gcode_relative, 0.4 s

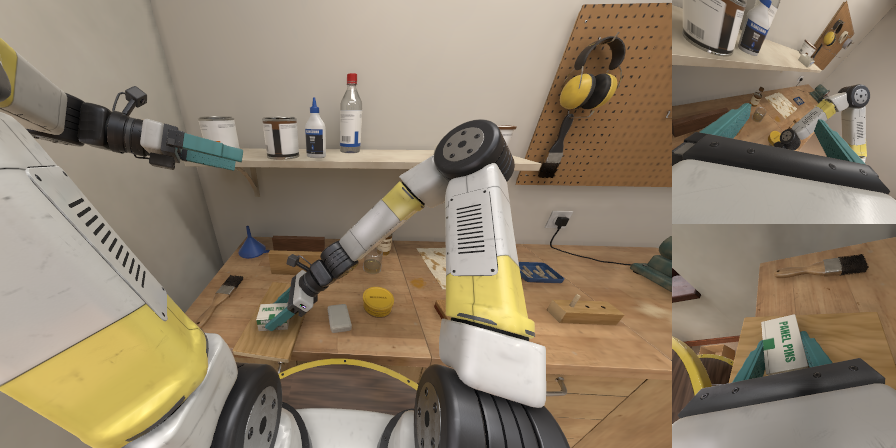R 391 204 44, -9 70 -71, 99 12 0, 54. L 441 257 464, 45 -83 -34, -77 -55 33, 110. Camera -45 6 562, 89 5 -45, 5 -100 0

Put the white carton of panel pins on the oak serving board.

T1 G91 G1 X-0.8 Y0.8 Z-0.1 A0.0 B0.0 C0.0 S74.4
